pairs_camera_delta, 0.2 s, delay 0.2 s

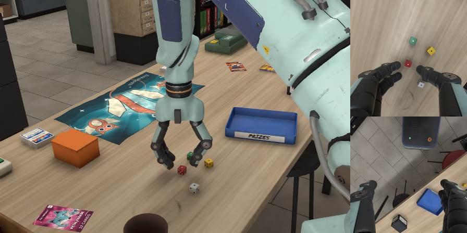R 489 -121 868, 4 89 46, -98 12 -15, 152, tips 0 -92 177, 15 90 178, -15 90 178. L 16 104 952, 4 89 45, 99 2 -13, 36, tips 0 31 177, 15 -28 178, -15 -28 178. Camera 578, -4 -89 -46

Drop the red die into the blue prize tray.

R: position x=+0 y=+0 z=+0 | L: position x=+0 y=+20 z=+11 rotation rx=+0.0 ry=+0.9 rz=+0.5 grip=-18 thumb thumb_x=+0 thumb_y=-9 thumb_z=+0 index index_x=+0 index_y=+6 index_z=+0 middle middle_x=+0 middle_y=+6 middle_z=+0
